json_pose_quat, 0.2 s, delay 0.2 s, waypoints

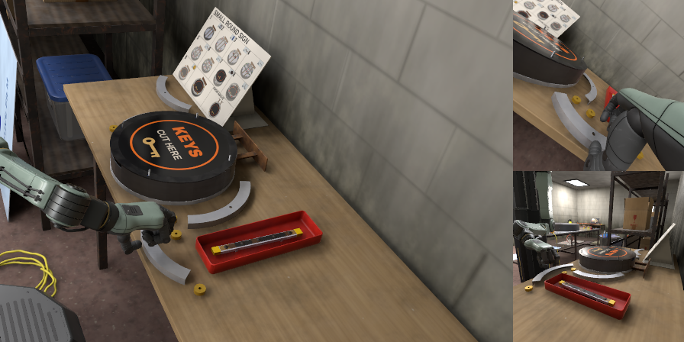R 405 -282 30, 29 -1 -96, 96 0 29, 27, tips 22 25 129, 22 88 130, 7 52 89, -14 48 79. Base. Camera 76 -1087 908, 48 65 -59, 86 -49 16
{"arm": {"position": [0.405, -0.282, 0.030], "rotation": [0.107, 0.700, 0.698, 0.102], "gripper": 0.027, "thumb": [0.022, 0.025, 0.129], "index": [0.022, 0.088, 0.130], "middle": [0.007, 0.052, 0.089], "ring": [-0.014, 0.048, 0.079]}, "base": [0.000, 0.000, 0.000]}

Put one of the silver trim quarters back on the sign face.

{"arm": {"position": [0.405, -0.282, 0.012], "rotation": [0.109, 0.696, 0.701, 0.106], "thumb": [0.023, 0.025, 0.129]}, "base": [0.000, 0.000, -0.001]}
